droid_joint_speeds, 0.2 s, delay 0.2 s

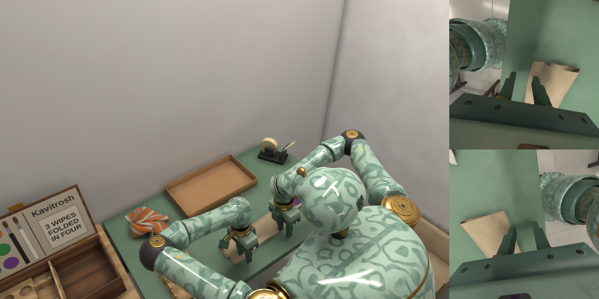R joints 112 32 -105 122 125 -93 26, 393 -103 35, -14 0 -99, -99 0 14, 34. L joints 109 27 -102 119 125 -95 28, 398 75 34, -13 -1 -99, 99 0 -13, 34. Torso joints 201. Base. Camera -163 510 1087, 64 -43 -64, -58 -81 -4

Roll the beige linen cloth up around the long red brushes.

[0.05, 0.07, 0.02, -0.10, -0.04, -0.07, -0.12, 0.69, 0.05, 0.07, 0.00, -0.04, -0.07, -0.05, -0.07, 0.69, 0.000, 0.000, 0.000, 0.00]
